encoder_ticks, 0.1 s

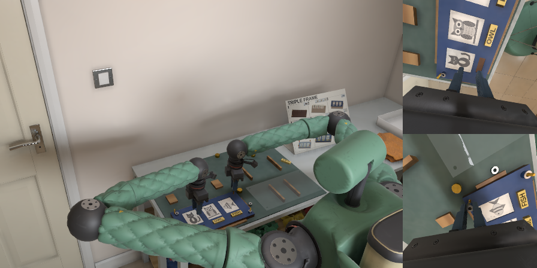R joints 91 30 -96 115 -92 85 10, 653 7 67, 0 0 -100, -96 27 0, 14. L joints 112 59 -116 132 93 -77 -20, 568 244 103, 0 0 -100, -100 1 0, 29. Torso joints 503. Base. Camera -443 774 1188, 75 -40 -53, -47 -88 1
3083,2394,959,3351,1000,3013,2162,14,3326,2719,723,3554,3110,1170,1817,29,503,0,0,2048

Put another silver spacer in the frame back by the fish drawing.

3080,2395,957,3351,996,3011,2162,10,3326,2719,723,3554,3110,1170,1817,29,503,0,0,2048
